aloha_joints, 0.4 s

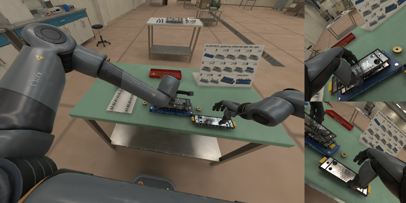R joints 67 109 -82 125 -108 34 -134, 473 -294 88, 2 7 -100, 100 2 2, 68, tips 17 5 123, 27 89 125, 6 89 124, -16 89 121. L joints 102 43 -108 117 49 -57 114, 547 -51 93, 1 -11 -99, -100 3 -1, 53, tips 16 -12 123, 27 -81 125, 6 -81 125, -16 -80 121. Torso joints 640. Base. Camera 128 11 542, 65 9 -75, 14 -99 0
[1.779, 0.754, -1.887, 2.036, 0.852, -1.001, 1.992, 0.55, 0.016, -0.012, 0.123, 0.027, -0.081, 0.125, 0.006, -0.081, 0.125, -0.016, -0.080, 0.121, 1.168, 1.909, -1.440, 2.176, -1.882, 0.593, -2.343, 0.71, 0.017, 0.005, 0.123, 0.027, 0.089, 0.125, 0.006, 0.089, 0.124, -0.016, 0.089, 0.121, 0.640, 0.000, 0.000, 0.000]

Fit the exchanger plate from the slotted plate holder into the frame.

[1.759, 0.741, -1.894, 2.025, 0.828, -1.001, 2.005, 0.39, 0.018, -0.031, 0.121, 0.026, -0.070, 0.124, 0.006, -0.075, 0.124, -0.016, -0.077, 0.121, 1.168, 1.907, -1.440, 2.173, -1.881, 0.592, -2.345, 0.70, 0.017, 0.005, 0.123, 0.027, 0.089, 0.125, 0.006, 0.089, 0.124, -0.016, 0.089, 0.121, 0.640, 0.000, 0.000, 0.000]
